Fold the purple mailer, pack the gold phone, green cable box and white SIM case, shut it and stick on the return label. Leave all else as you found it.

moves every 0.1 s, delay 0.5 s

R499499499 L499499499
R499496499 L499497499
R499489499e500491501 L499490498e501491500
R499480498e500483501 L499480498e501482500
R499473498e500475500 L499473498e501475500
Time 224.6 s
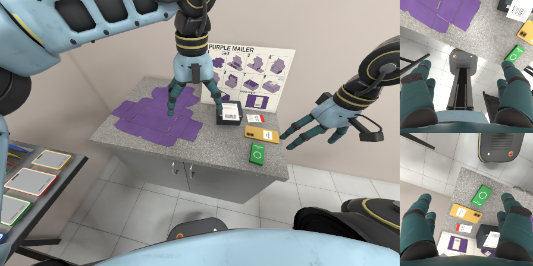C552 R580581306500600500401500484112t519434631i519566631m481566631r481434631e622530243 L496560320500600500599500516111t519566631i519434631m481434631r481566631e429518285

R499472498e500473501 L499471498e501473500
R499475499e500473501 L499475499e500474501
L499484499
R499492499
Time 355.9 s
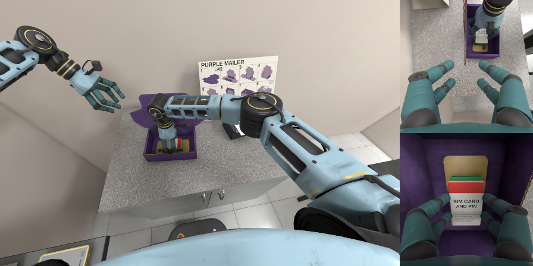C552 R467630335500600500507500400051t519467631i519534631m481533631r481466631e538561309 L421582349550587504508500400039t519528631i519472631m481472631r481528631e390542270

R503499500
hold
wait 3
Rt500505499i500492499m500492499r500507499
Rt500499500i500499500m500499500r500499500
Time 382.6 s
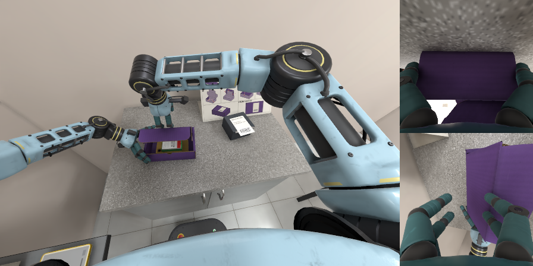C552 R467595340498594534506534406053t519469631i519538632m481538632r481469631e544535310 L443634335576565505494500600111t519582621i519420622m481411617r481595612e387561267

R501535492504499501500i500497500m500497499 Li500503502m500508506r500494506
R501529492499499500500
R502522491494500499500 Lr500492507
R502516492486500499500i500501500
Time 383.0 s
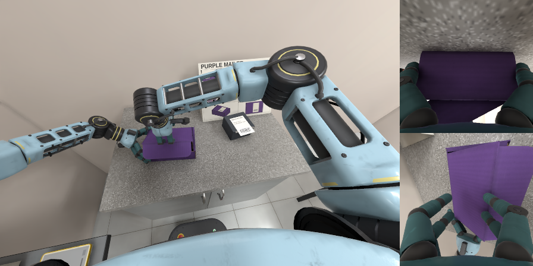C552 R468606331498592540506540408050t519469631i519535632m481535632r481469631e544537311 L443634335576565505494500600111t519582621i519420622m481412617r481596612e387561267

R502513493480500499500
R502511494477500499500i500508501m500507502
R501511495475500499500i500511502m500510502 Lt499495503m500511508r500496504
R501512497474500499500i500513502m500512503
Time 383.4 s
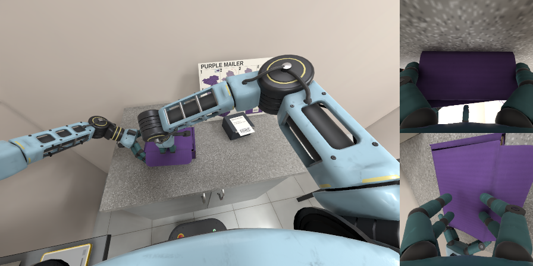C552 R468616328497591542506542409044t519469631i519529631m481529630r481469631e542541311 L443634335576565505494500600111t519582621i519420622m481411617r481597611e387561267

R501513498475500499500i500514502m500513503
R501511498482499499500i500514502m500513503 Li500507504m500508506r500493507
Ri500516502m500515503
R501507496i500517502m500516502
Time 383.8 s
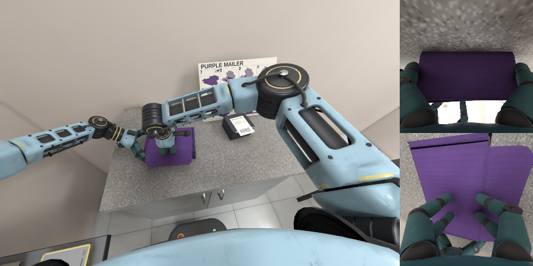C552 R468619326499597523506523403038t519469631i519523629m481523629r481469631e543545312 L443634335576565505494500600111t519582621i519420622m481410616r481594613e387561267

R501507497498500500500i500514502m500515502 Li500506503m500508506r500491508
Ri500513501m500515501
Rt500502500
Ri500510501m500512501
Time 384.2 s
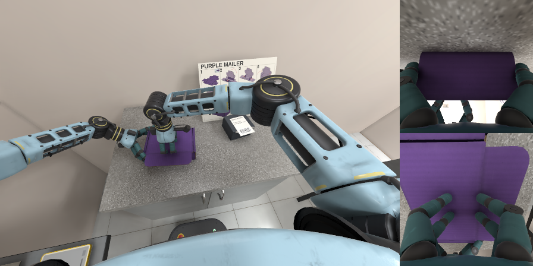C552 R468622325500600500506500400039t519469631i519524630m481524630r481469631e542551312 L443634334576565504495500600111t519582621i519420622m481410616r481596612e386561267

Rt500503500r500502500
Ri500505501
Ri500503501m500506501
Rt500504500i500501500m500504500r500503500
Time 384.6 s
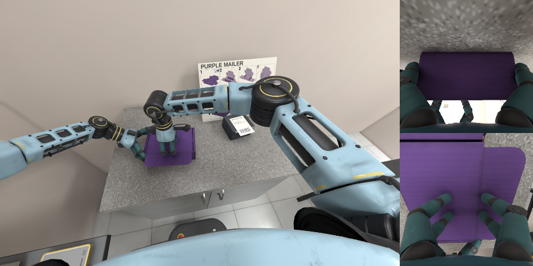C552 R468621325500600497506497400048t519468631i519532631m481531631r481468631e542552312 L443634335576565505495499600111t519582621i519420622m481410616r481595612e386561267

Ri500500501m500503500
Ri500499500m500501500
R501502498t500505500i500497500
R501496498i500496500m500498500r500504500
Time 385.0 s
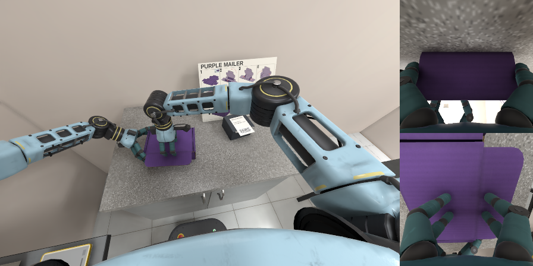C552 R468621325500600498506498400054t519467631i519538632m481536632r481468631e542552312 L443634335576565505495499600111t519582621i519420622m481410616r481594613e386561267

R501488498501500500500i500495500m500497500 Lt500496502m500509506r500494505
R501480498504500500500t500504500i500495500m500497500r500504500
R501470499510500501500i500496500m500496500r500502500 L501505499
R501463498517500501500t500498500i500496500m500496500r500499500
R501458496523500502500t500497500r500498500
R501456492527500502500t500497500i500497499
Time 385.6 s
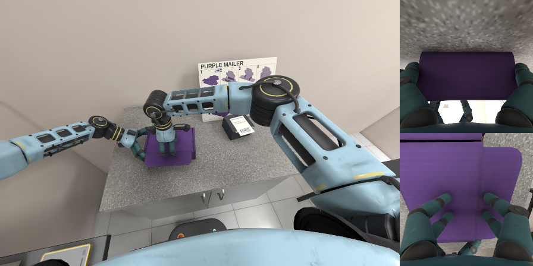C552 R469621325500600497506497400051t519469631i519536632m481537632r481468631e542551312 L443634335576565504495500600111t519582621i519420622m481410616r481594613e387561267

R501457487531500502500i500500499
R502460481533500502500 Lt500495503m500506505r500496504
R502468475535500502500
R502478470535500502500i500501500
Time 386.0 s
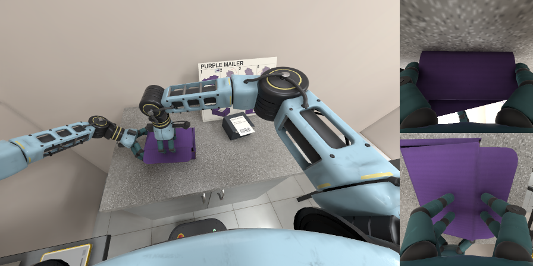C552 R469614324500600504506504400044t519472631i519532632m481534632r481471631e544545312 L444634335576565504494500600111t519582621i519420622m481412617r481593614e387561267

R502491466535500502500 Lm500509506
R503502465533500502500
R502506473525499502500
hold
